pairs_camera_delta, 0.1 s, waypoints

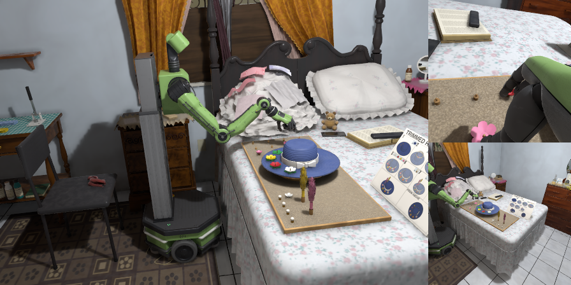R 420 -74 2178, 26 75 61, 89 6 -45, 44, tips 15 6 124, 15 87 126, 6 43 75, -10 40 66. Base. Camera 872, -7 -93 -36

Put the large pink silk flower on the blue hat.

position x=+10 y=+57 z=+29 rotation rx=-1.5 ry=+2.3 rz=+1.7 thumb thumb_x=-1 thumb_y=+1 thumb_z=+0 index index_x=+0 index_y=+0 index_z=+0 middle middle_x=+0 middle_y=+0 middle_z=-1 ring ring_x=+0 ring_y=+0 ring_z=-1 | base forward=+0 left=+0 turn_left=+0.0
